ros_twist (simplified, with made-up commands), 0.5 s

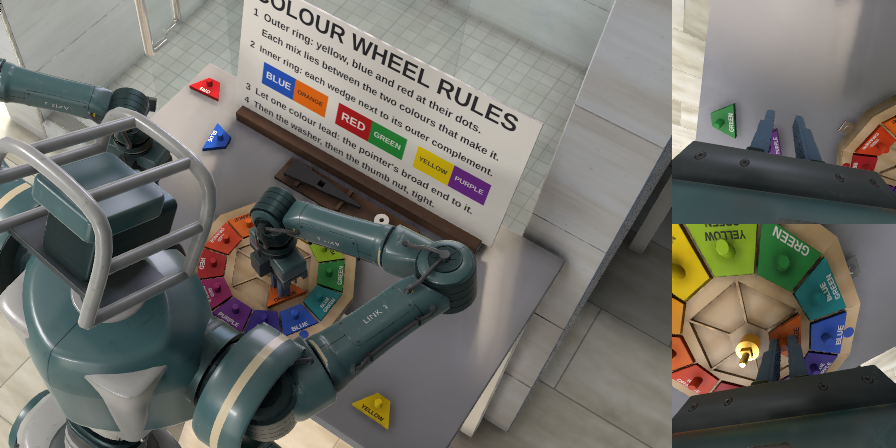R 315 -56 41, -4 -7 -100, -36 -93 8, 12. L 334 268 60, 0 0 -100, 17 -99 0, 27. Base. Camera -296 -528 1401, 47 28 -83, 56 -83 4

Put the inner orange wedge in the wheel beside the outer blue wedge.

right_twist: {linear: {x: -0.001, y: -0.001, z: -0.009}, angular: {x: 0.14, y: -0.07, z: 0.00}}
right_gripper: {position: 0.008}
left_twist: {linear: {x: 0.000, y: 0.000, z: 0.000}, angular: {x: 0.00, y: 0.00, z: 0.00}}
left_gripper: {position: 0.027}
cmd_vel: {linear: {x: 0.000, y: 0.000}, angular: {z: 0.000}}
